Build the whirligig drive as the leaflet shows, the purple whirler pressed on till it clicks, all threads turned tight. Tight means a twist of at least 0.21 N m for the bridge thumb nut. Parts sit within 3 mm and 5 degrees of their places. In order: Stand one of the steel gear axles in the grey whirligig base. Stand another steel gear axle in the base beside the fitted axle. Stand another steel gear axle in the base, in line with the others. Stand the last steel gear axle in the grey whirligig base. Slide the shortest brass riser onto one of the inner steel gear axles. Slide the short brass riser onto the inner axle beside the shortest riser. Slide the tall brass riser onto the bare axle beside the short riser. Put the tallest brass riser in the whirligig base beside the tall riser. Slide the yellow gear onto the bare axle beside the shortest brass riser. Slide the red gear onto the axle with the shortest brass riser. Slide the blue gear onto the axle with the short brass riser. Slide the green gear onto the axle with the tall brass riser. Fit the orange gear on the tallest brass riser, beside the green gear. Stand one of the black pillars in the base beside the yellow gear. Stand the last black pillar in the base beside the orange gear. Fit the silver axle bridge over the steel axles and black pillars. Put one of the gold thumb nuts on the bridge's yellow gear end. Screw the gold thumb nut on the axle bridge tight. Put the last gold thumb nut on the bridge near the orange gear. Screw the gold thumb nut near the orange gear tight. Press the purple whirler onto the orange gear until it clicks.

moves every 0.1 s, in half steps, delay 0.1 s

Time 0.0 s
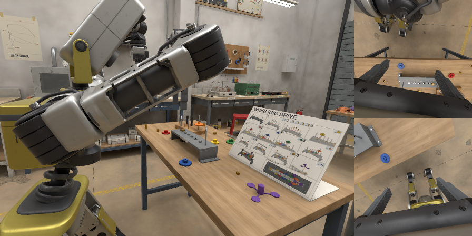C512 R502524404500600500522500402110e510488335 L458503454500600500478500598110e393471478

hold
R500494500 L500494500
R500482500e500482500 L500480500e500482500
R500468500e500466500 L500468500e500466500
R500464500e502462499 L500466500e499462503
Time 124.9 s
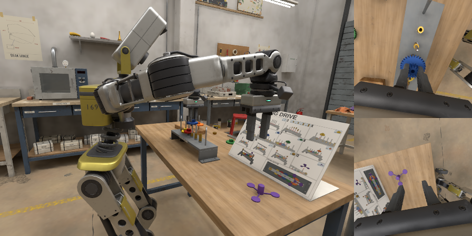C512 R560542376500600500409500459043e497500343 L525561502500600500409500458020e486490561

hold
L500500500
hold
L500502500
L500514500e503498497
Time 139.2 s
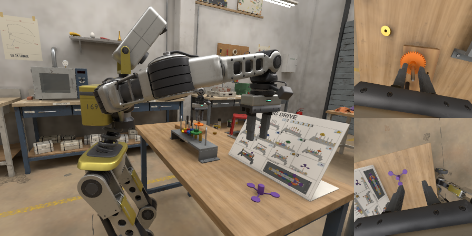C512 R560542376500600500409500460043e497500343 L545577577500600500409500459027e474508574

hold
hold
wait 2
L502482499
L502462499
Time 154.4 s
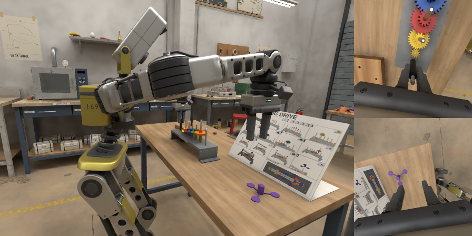C512 R560542376500600500409500460043e497500343 L509572536500600500409500459017e453512580

L500504500
hold
hold
L500500500500500500511
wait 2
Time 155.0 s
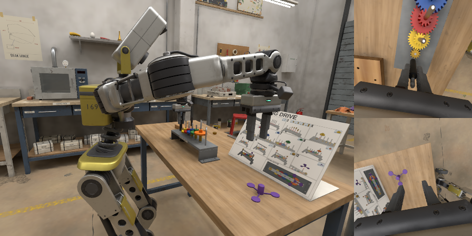C512 R560542376500600500409500460043e497500343 L509573536500600500409500459022e453513580

hold
L500492500
L500476500
L500452500
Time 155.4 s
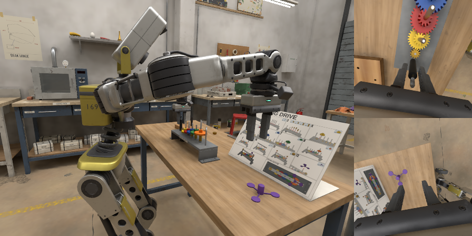C512 R560542376500600500409500460043e497500343 L509572536500600500409500459028e453512580

L500424500
L503404508e501478497
L510394522e503472497
L520418550500500500503
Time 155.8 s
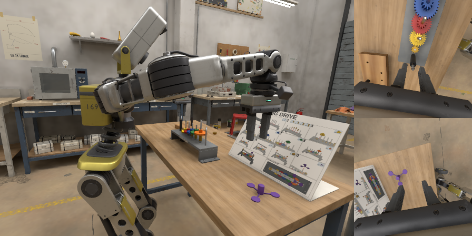C512 R560542376500600500409500460043e497500343 L509560536501600500409500459028e452510580

L531464585
L538508605
L539534609
L539544609503500501503
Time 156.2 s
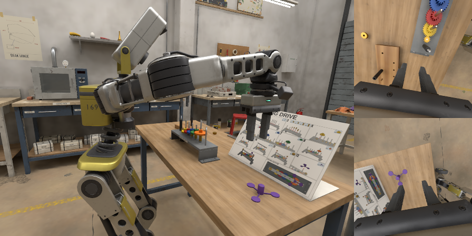C512 R560542376500600500409500460043e497500343 L515546550501600499409500459031e451509580

L540548611
L540548611
L539548609e528488494
L539546603502500499504
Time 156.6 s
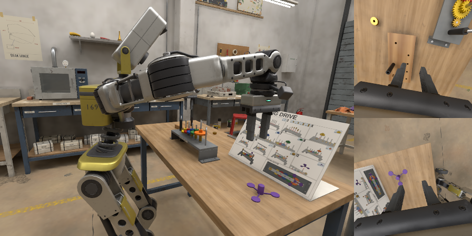C512 R560542376500600500409500460043e497500343 L525556576500600500409500459034e453510580

L536540595
L528534577
L519524553
L511514530
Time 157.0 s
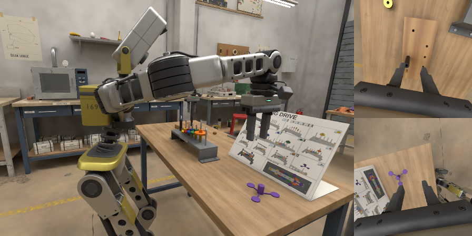C512 R560542376500600500409500459043e497500343 L532565596500600499409499459038e462508578

hold
hold
L500502500
hold
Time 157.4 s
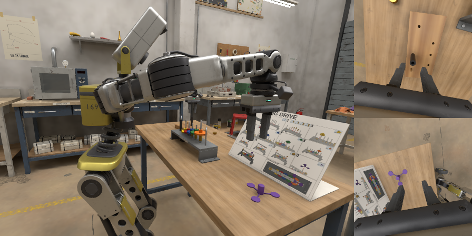C512 R560542376500600500409500460043e497500343 L533566600500600500409500459038e465508577

hold
L500516500
L500532500
L500548500
L500554500
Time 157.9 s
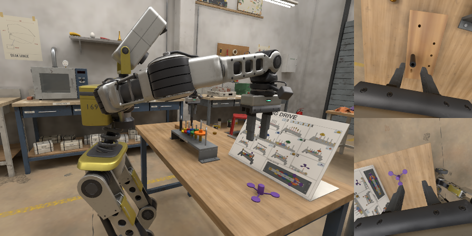C512 R560542376500600500409500460043e497500343 L533570600500600500409500459038e465509577

L500546500
L500534500
L500524500
L500516500
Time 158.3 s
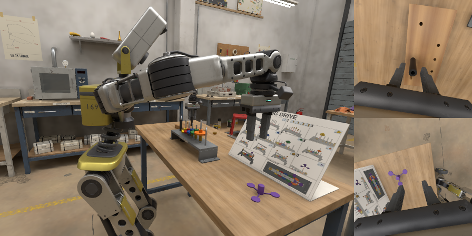C512 R560542376500600500409500459043e497500343 L533580600500600500409500459038e466512577

hold
L500502500
L500500500500500500462
hold
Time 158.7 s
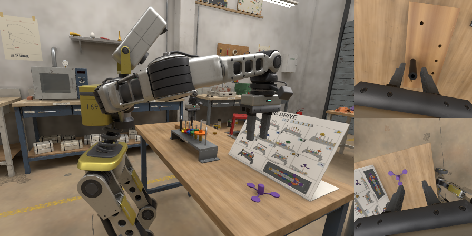C512 R560542376500600500409500459043e497500343 L533582600500600500409500459038e466512577

L500500500
hold
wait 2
L500484500
L500464500
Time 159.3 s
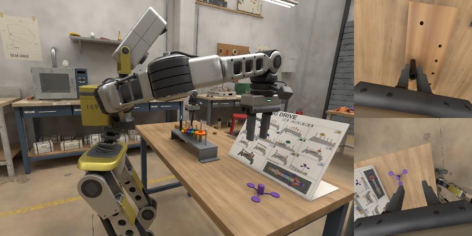C512 R560542376500600500409500460043e497500343 L533582600500600500409500459017e467512577

L500438494
L501420478
L504422446e484474502
L505438413
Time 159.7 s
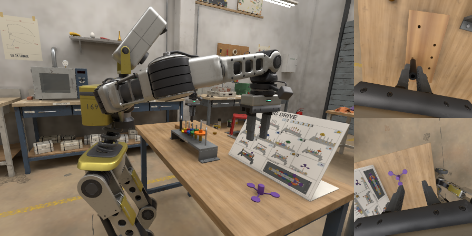C512 R560542376500600500409500460043e497500343 L534570598500600500409501459017e464510578

L504454392
L505468383
L506474381
L505474379
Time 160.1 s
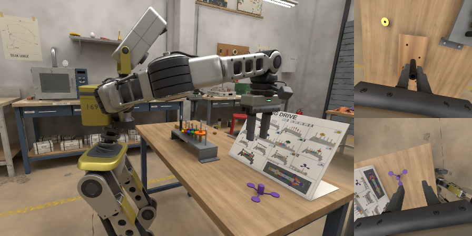C512 R560542376500600500409500460043e497500343 L534559576500600501409501459017e462506578

L505472379e527474486
L506474381e536468481
L506474381e541468477
L506474381e547466470
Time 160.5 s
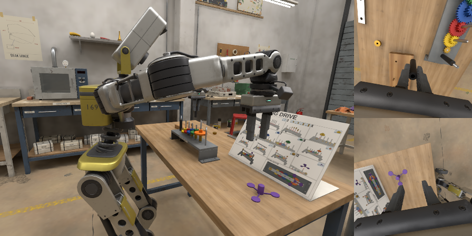C512 R560542376500600500409500460043e497500343 L535553550500600501409501459017e468501575

L506474381e551464465
L506472381e553466459
L506472381e556464450
L506474381e556462444
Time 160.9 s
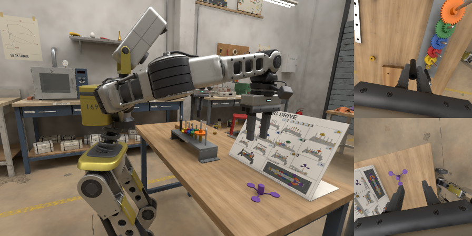C512 R560542376500600500409500459043e497500343 L536548527500600501409500459017e479493567

L506474381e555464435
L504474382e553466430
L505472383e551468422
L505474383e547472417
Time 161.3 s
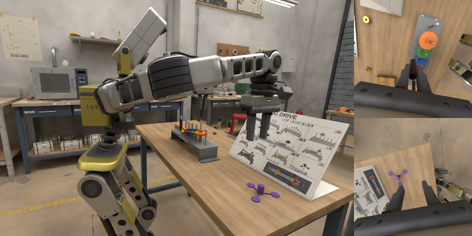C512 R560543376500600500409500460043e497500343 L538541498500600501409500459017e491485553

L505490396e541482424
L506508415
L503522450
L501528480
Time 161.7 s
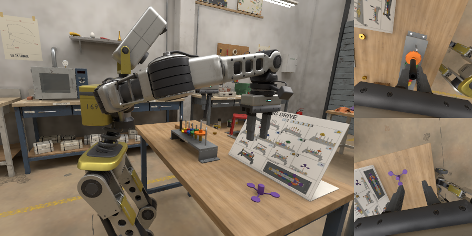C512 R560542376500600500409500460043e497500343 L538539475500600501409500459017e501481536

L501520496
hold
hold
hold
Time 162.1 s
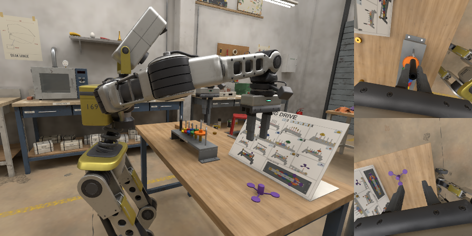C512 R560542376500600500409500459043e497500343 L539543472500600500409500459017e502482534

L504506492
L505512485
L506516487
L504518492
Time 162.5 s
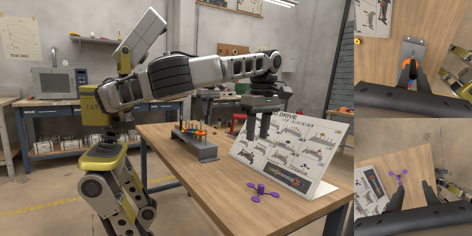C512 R560542376500600500409500460043e497500343 L539544470500600500409500459017e503483533

L501520497
L500518500
L500516500
L500516500
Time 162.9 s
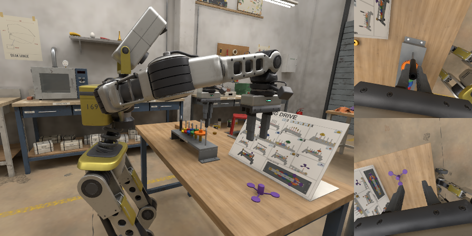C512 R560542376500600500409500460043e497500343 L540548470500600500409500459017e505485532

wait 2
L500500500
hold
L500502500
L500516500
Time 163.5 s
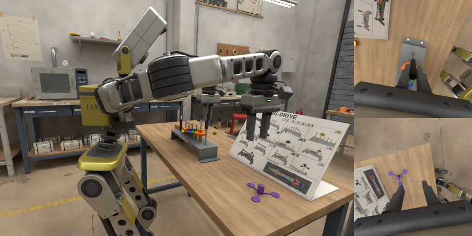C512 R560542376500600500409500460043e497500343 L540550470500600500409500459017e505486532

L500536500
L502556499
L500570500
L500570500e511522494
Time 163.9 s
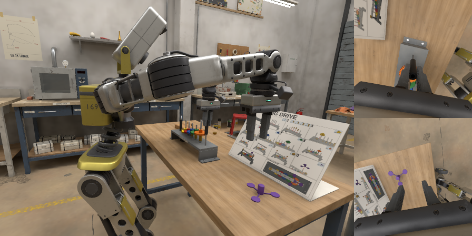C512 R560542376500600500409500460043e497500343 L540560470500600500409500459017e507489532

L500562500e510520492
L500546500
L500532500
L500516500
